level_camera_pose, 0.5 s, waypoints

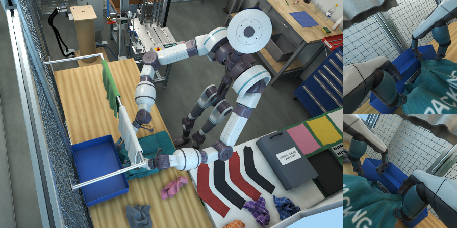R -34 1555 730, -25 94 -24, -66 -35 -66, 48, tips 21 25 153, 30 91 155, 6 96 154. L 30 1555 581, -34 94 -1, 94 34 2, 46, tips 21 -25 153, 30 -91 154, 6 -91 154. Base. Camera 1669, 16 82 55, 98 -19 0
R491889432475594476434465434048t500500500i500500500m500500500 L508889395466594499594534502046t500500500i500500500m500500500 B500500500

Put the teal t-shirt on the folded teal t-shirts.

R498878435475594476434465434045m499496501 L514878398
